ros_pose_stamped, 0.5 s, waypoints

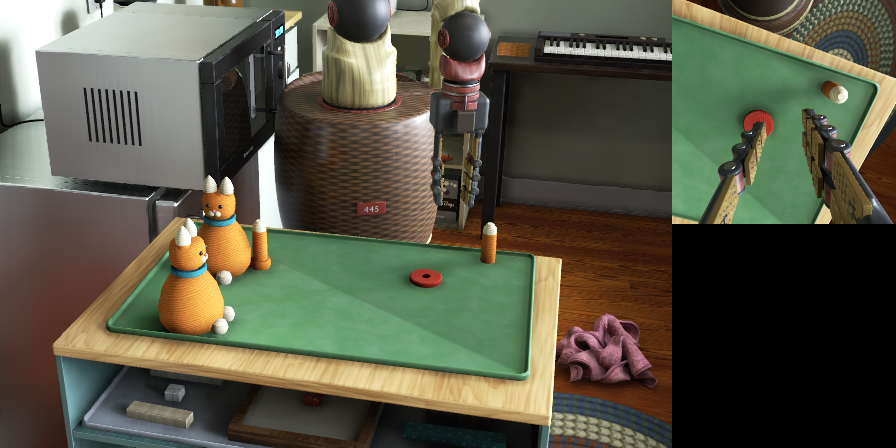R 481 88 976, 0 -1 -100, 0 100 -1, 40. Camera 1997 -322 1628, -90 12 -42, 13 99 0
pose: {position: {x: 0.4808, y: 0.0881, z: 0.9758}, orientation: {x: -0.002, y: 1.000, z: -0.006, w: 0.001}}
gripper: {position: 0.0399}

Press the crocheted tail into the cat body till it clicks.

pose: {position: {x: 0.4611, y: 0.1661, z: 0.9410}, orientation: {x: -0.042, y: 0.999, z: 0.000, w: -0.002}}
